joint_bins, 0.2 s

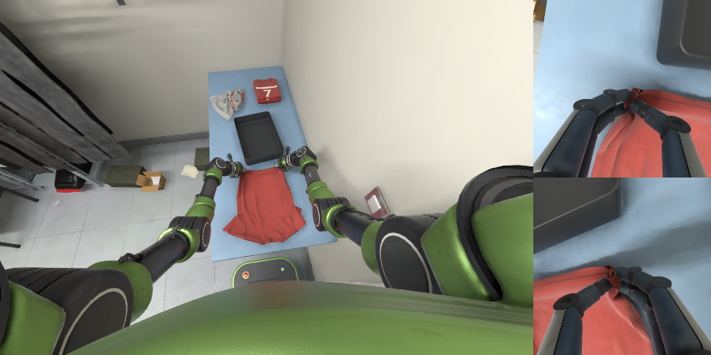R joints 4 20 51 -131 61 -114, 637 -183 884, 31 0 -95, -13 -99 -5, 0, tips 0 -15 143, 12 -2 144, -12 -3 145. L joints -9 21 50 48 -51 77, 634 78 883, 31 0 -95, 15 -99 4, 0, tips 0 15 143, 12 3 143, -12 2 145. Torso joints 836. Base. Head -8 62. Camera 96 -10 1823, 46 -7 -88, -14 -99 0

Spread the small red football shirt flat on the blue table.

128 127 130 128 128 128 0 128 128 128 128 128 128 128 128 128 128 127 130 128 128 129 0 128 128 128 128 128 128 128 128 128 128 128 128 128 128 128
